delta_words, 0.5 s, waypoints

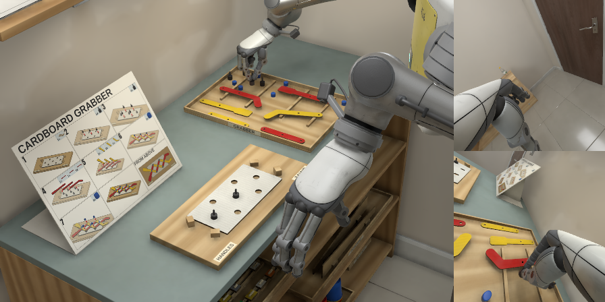R 36 1092 1933, -6 100 -2, -95 -6 -31, 0, tips 17 40 134, 18 57 135, 7 47 75, -11 44 67. L 94 679 744, 0 100 0, 72 0 70, 104, tips 9 10 133, 25 -112 135, 6 -113 135, -11 -113 131. Base. Camera 1159, -2 58 82, 100 4 0

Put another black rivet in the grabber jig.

R right 1 up 36 near 106 ccw 12t501509497i502491497m500500494r500501496 L near 1 B500500500
